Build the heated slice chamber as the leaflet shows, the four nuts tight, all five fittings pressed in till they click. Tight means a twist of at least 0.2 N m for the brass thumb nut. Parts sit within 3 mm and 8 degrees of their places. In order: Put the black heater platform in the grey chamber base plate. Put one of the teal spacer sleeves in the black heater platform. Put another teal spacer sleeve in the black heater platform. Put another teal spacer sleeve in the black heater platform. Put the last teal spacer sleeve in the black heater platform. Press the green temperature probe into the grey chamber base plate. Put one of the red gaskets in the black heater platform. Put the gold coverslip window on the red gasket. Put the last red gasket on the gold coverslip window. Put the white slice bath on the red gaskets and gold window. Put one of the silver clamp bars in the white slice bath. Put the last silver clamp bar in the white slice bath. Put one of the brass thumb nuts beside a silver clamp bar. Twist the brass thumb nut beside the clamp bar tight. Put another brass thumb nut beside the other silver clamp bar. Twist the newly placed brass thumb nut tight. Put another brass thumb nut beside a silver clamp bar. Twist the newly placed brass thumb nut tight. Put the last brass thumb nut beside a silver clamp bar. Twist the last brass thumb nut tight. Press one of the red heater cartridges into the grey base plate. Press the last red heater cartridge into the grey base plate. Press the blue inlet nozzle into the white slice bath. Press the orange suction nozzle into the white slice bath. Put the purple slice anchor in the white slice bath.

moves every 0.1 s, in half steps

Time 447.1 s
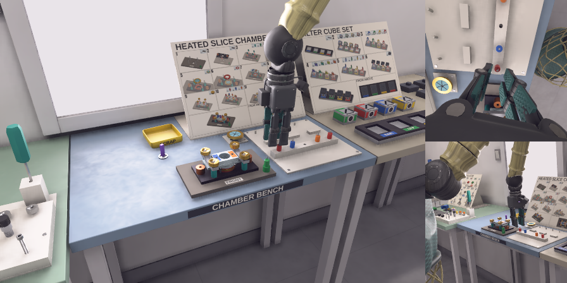C529 R537598428500600500517500401026e600437431

hold
hold
hold
R498498499
hold
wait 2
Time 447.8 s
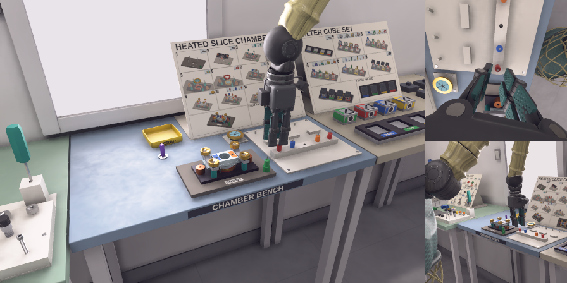C529 R537598428500600500517500401026e600437431

R497514498
R494528498
R494530501
R497520500502500501500
R501508498e493506502
